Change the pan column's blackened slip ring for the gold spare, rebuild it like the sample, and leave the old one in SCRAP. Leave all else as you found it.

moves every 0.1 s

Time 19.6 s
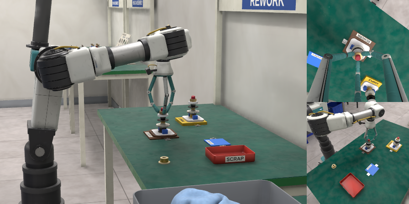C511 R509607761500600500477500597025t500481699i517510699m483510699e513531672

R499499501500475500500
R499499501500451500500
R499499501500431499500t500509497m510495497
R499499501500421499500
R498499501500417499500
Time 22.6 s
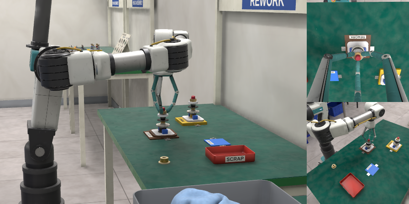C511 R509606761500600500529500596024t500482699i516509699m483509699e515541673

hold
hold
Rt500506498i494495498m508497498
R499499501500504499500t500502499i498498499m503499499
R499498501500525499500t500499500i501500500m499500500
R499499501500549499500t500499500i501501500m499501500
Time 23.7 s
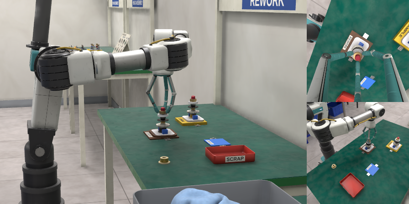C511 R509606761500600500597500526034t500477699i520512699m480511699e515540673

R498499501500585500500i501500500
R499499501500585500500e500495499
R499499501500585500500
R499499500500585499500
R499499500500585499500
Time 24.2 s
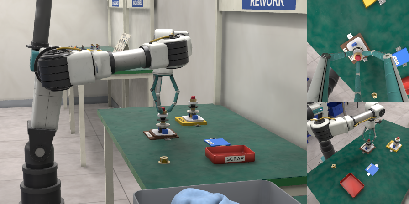C511 R509606761500600500557500418035t500476699i521512699m479512699e514538673

R499499500500585499500
R499499501500585500500
R499500501500585500500
R499500501500585500500
R498499500500585500500
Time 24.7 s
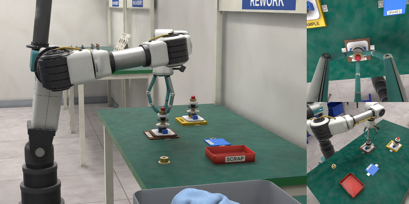C511 R509606762500600500451500413035t500476699i521512699m479512699e514537673

R498499500500585499500
R499499500500585499500
R499499501500585500500
R499499501500585500500
R499499501500585500500
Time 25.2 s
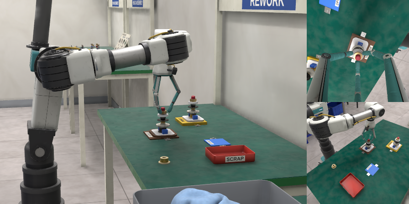C511 R509606761500600500400500505035t500476699i521512699m479512699e514535672

R499499500500585500500
R499499501500584500500
R499499500500584500500
R499499501500581500500
R498499501500560500500
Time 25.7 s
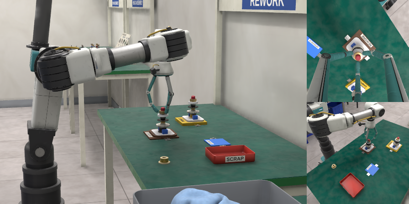C511 R509606761500600500450500586035t500476699i521512699m479512699e514532672

R498499501500536500500
hold
hold
hold
hold
R499500500t500503500i498499500m502499500
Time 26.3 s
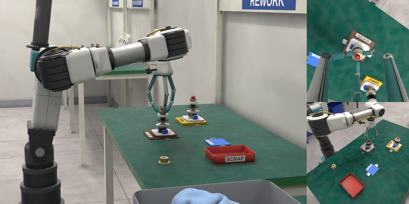C511 R509606761500600500479500598035t500476699i521512699m479512699e514531672

Rt500505500i496498500m504498500
Rt500505500
R499500500t500505500i496498500m504498500
Rt500501500i496498500m504498500
R499500500500496500500t500502499i498499499m502499499
R499500501500476500500t500506498i494496498m507496498
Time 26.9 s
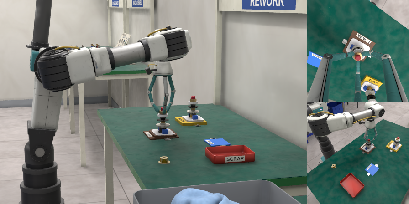C511 R509606761500600500477500597026t500481699i517510699m483510699e514531672

R499500500500452500500t500509497i490494496m511494496
R499499501500431500500
R499499501500421500500i491493497
R499499501500417500500
R499499501500416499500
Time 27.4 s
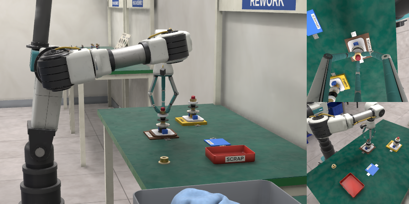C511 R509606761500600500410500543024t500482699i516510699m483509699e514534672

R499499501500415499500
R498499500500415499500
R498499500500415500500
R499499500500415500500
R499499501500415500500
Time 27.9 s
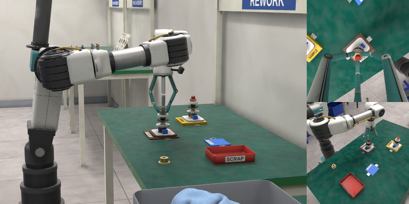C511 R509606761500600500415500448024t500482699i516510699m483509699e514536672

R499499501500415500500
R499499500500415500500
R499499500500415500500
R499499500500415499500
R499499500500415499500
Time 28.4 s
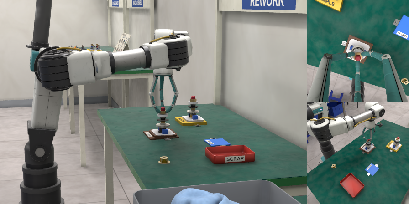C511 R509606761500600500520500402024t500482699i516510699m483509699e515538672

R499499500500414499500i492493497m511496496
R499499500500415500500
R499499501500415500500
R499499501500415500500
R499499501500415500500
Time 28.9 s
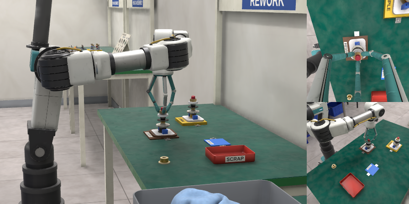C511 R509606761500600500597500475024t500481699i516509699m484509699e515540672

R499499501500415500500
R499499501499415500500
R499499501500415500500
R499499501500415500500
R499499500500419500500
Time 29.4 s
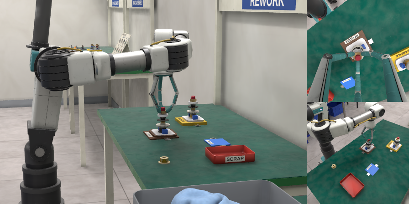C511 R509606761500600500565500576024t500481699i516509699m484509699e515541673

R499499500500439500500
hold
hold
hold
R499499501500498499500
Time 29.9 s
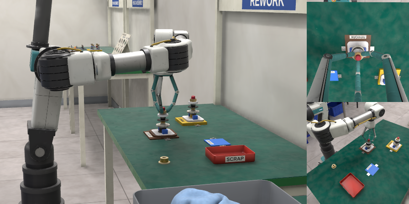C511 R509606761500600500528500596024t500482699i517509699m484510699e515541672

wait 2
Rt500505499i493495498m507496498
Rt500502499i497498499m502499499
Rt500499500i501500500m499500500
R499498501t500499500i501501500m499501500
R499494500t500498500i502501500m499501500
R498489500m499501500
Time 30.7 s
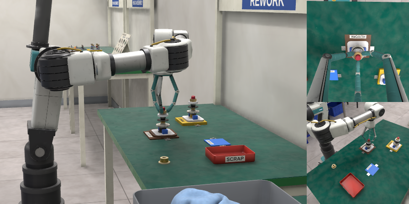C511 R509606761500600500528500596028t500479699i518510699m483510699e515541673

R498489500
Rt500499500i501501500m499501500
Rm498501500
R499498501t500499500
hold
hold
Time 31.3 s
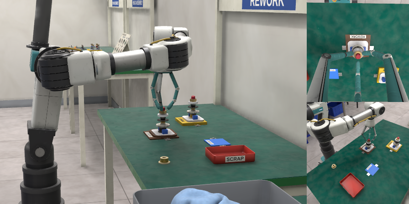C511 R509603761500600500528500596033t500477699i520511699m480512699e515540673

Rt500502500i498499500m501499500
Rt500504500i496498500m503498500
R499499501499500500500
Rt500504500i496498500m503498500
Rt500504500i496498500m503498500
Ri496498500m503498500
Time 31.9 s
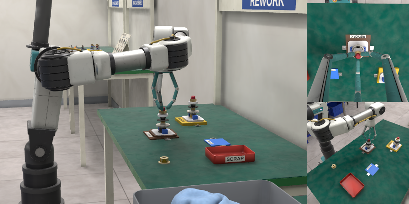C511 R509603761500600500528500596022t500483699i515509699m484509699e515539673

Rt500504500i496498500m503498500
Rt500504500i496498500m503498500
Ri500499500m503498500
Rt500499501i501500500m503498501
Rt500501500i498499499m500500501
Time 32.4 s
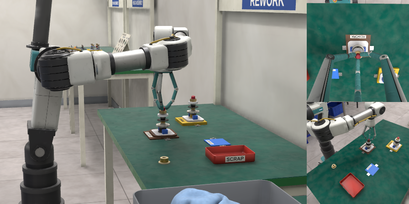C511 R509603761500600500528500596016t500486700i513508700m488507699e514539673

R499498500t500505498i492495497m505497498
R499491500
R498482500500501500500t500506498
R498472498500508500500t500505499i493496498m505497498
R497469495500518500500
